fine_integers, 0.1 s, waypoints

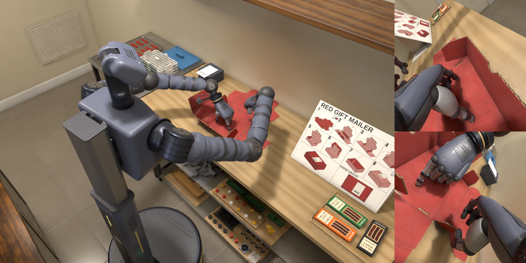R 663 -185 882, 26 -13 -96, 17 98 -8, 13, tips 17 27 107, 17 67 108, 6 43 75, -10 40 66, -21 40 59. L 557 -68 816, 1 0 -100, 15 99 0, 57, tips 14 2 126, 14 -97 126, 6 -44 71, -10 -40 63, -21 -39 58. Base. Camera -437 -774 1975, 53 48 -70, 63 -77 -5
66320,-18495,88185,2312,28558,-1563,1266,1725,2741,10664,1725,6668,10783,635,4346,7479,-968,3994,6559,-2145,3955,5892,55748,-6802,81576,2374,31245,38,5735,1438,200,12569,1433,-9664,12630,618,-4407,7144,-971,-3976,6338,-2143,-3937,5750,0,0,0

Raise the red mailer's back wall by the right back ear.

66686,-18565,87929,2336,28630,-1508,1232,1728,2717,10675,1778,6622,10764,629,4334,7464,-969,3996,6565,-2126,3956,5902,55782,-6400,80137,2347,31304,549,3992,1541,-1083,12701,1534,-8353,12844,619,-4407,6846,-975,-3976,6043,-2055,-3988,5465,-7,-2,-6
